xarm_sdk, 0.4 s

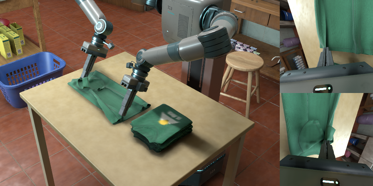R 612 -150 67, 52 1 -86, 86 2 52, 2. L 625 176 40, 52 2 -85, -85 -3 -52, 2. Base. Camera 1310 1101 936, -53 -63 -57, -77 64 1
right.set_servo_cartesian([612.2, -149.6, 67.1, 148.9, 0.2, 91.6])
right.set_gripper_position(16)
left.set_servo_cartesian([624.6, 176.0, 39.8, -148.4, 0.0, -88.1])
left.set_gripper_position(13)
base.move(0.0, 0.0, 0.0)

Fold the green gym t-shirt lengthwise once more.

right.set_servo_cartesian([582.4, -150.0, 43.2, 140.4, 0.0, 91.6])
right.set_gripper_position(3)
left.set_servo_cartesian([614.7, 175.3, 32.0, -139.6, 0.1, -88.2])
left.set_gripper_position(0)
